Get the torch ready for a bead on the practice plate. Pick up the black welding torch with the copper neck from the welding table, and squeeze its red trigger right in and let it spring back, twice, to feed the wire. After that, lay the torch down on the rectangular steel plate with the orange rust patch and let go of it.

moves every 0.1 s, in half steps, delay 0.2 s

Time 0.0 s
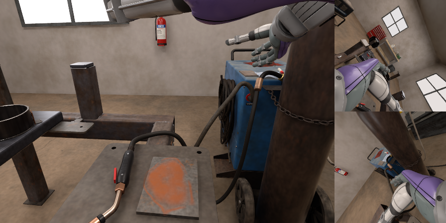C522 R551510387440535572580535549096t515488623i521606624m504606625r487607622e622461363 L504484295478496597597485521096t515512623i521394624m504394625r487393622e524538206

hold
R500502502498500502500
R501506506493504505500
R503514514483512514500
R502526524469520525500e513526527
R501538532458528536500e519536536
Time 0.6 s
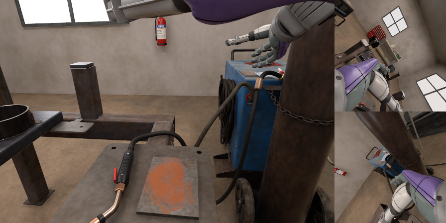C522 R552511388440535572580539547096t515488623i521606624m504606625r487607622e623462363 L504484295478496597597485521096t515512623i521394624m504394625r487393622e524538206

R499550536447538545500e522550544
R495564536437546550500e521566552
R485576533426554555500e519580558
R471582525418562558500
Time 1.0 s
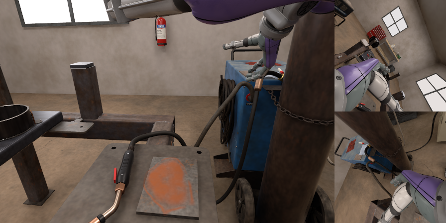C522 R552520395446544572571570511096t515488623i521606624m504606625r487607622e626469370 L504484295478496598597485521096t515512623i521394624m504394625r487393622e524538206

R456588516410570558500
R441588506403574553500e491612557
R424586497399578547500e477620552
R407580489394580540500e464620543
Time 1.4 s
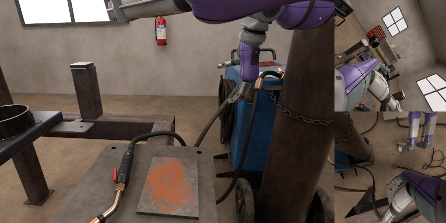C522 R545538399456565562527575440096t515488623i521606624m504606625r488607622e629487383 L504484295478496597597485521096t515512623i521394624m504394625r487393622e524538206

R391574480391578530500e447618533
R382562475394574520500e436608522
R374552470396568512500e426600513
R372544468399562504500e420588500
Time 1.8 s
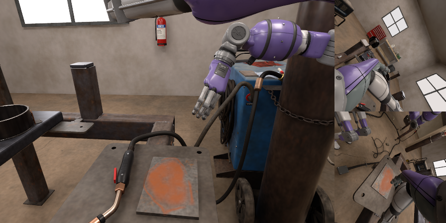C522 R526555395462590523468511406096t515488623i521606624m504606625r488607622e621512392 L504484295478496597597485521096t515512623i521394624m504394625r487393622e524538206

R373534466408554497500e410574491
R379528466416548492500e415560484
R385522467425542491500e416548480
R398514470437536490500e430534477
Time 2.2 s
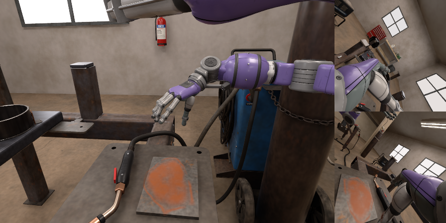C522 R500563386462589474432455443096t515488623i521606624m504606625r488607622e604531392 L504484295478496597597485521096t515512623i521394624m504394625r487393622e524537206

R410510471447530491500e434526478
R426508475457524492500e446520479
R443504483469518493500e458512482
R463502488480512494500
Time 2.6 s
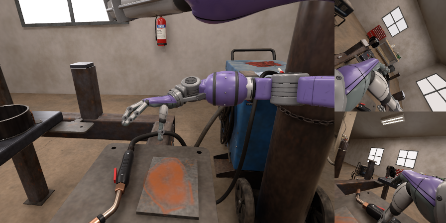C522 R479566378459574446419444484096t515488623i521606624m504606625r488607622e588539387 L504484295478496597597485521096t515512623i521394624m504394625r487393622e524537206

R480500494490506497500
R494502497496502500500
hold
hold
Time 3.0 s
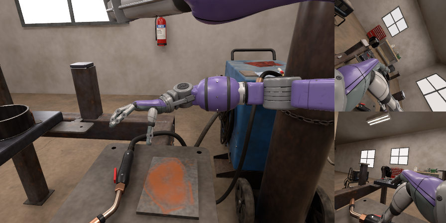C522 R472566376458568440416446498096t515488623i521606624m504606625r488607622e581541384 L504484295478496597597485521096t515512623i521394624m504394625r487393622e524538206

hold
R489510493505502490500t500504501i500497501m500496500r500496500
R477522486508502479500t500509501i500491501m500490500r500491500
R471534483509502469500t500510501i500489501m500488500r500488500
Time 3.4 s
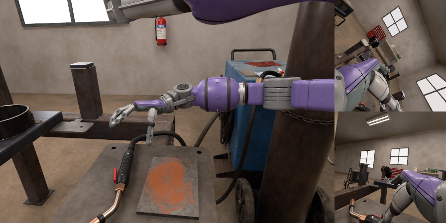C522 R472566376458568440416446498096t515488623i521606624m504606625r488607622e581541384 L504484295478496597597485521096t515512623i521394624m504394625r487393622e524538206

R473544485512504463500t500506500i500495500m500495500r500495500
R479550490512504461500t500505500i500496500m500496500r500495500
R485554493512504463500t500509501i500496501m500497500r500498500
R488558495511504465500t500502500i500499500m500498500
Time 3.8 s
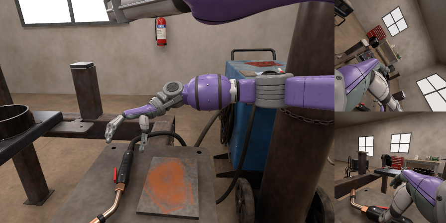C522 R467575373474580446406467496082t515498624i521595626m504596625r488596622e573537381 L504484295478496597597485521096t515512623i521394624m504394625r487393622e524538206

R492562497511504469500i500500499m500499500
R496556498508504481500i500500499
R498548500
R500534500
